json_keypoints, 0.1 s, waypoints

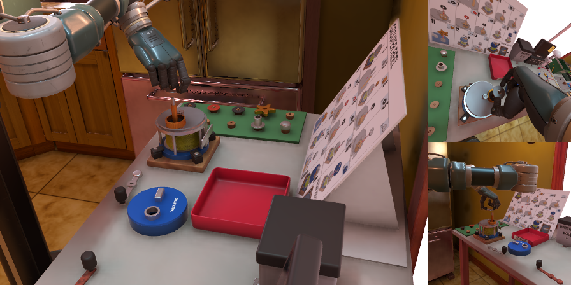R 462 -113 168, 7 7 -100, 71 -70 0, 17, tips 17 24 107, 17 68 108, 6 45 64, -10 43 56, -22 42 52. Base. Camera 640 -951 554, -10 85 -52, 99 8 -6
{"arm": {"points": [453.8, -120.7, 287.2, 448.5, -99.6, 167.7, 475.1, -125.9, 167.7], "thumb": [16.9, 24.0, 106.7], "index": [17.0, 68.1, 108.3], "middle": [6.3, 44.7, 63.8], "ring": [-9.9, 42.9, 56.3], "little": [-21.6, 41.9, 51.5]}, "base": [0.0, 0.0, 0.000]}

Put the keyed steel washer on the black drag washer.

{"arm": {"points": [456.2, -135.0, 283.1, 456.4, -120.4, 163.5, 471.5, -136.7, 163.6], "thumb": [16.8, 26.9, 104.8], "index": [17.1, 63.0, 106.2], "middle": [6.3, 44.8, 63.9], "ring": [-10.0, 43.1, 56.1], "little": [-21.1, 41.1, 52.2]}, "base": [0.3, 0.3, 0.000]}
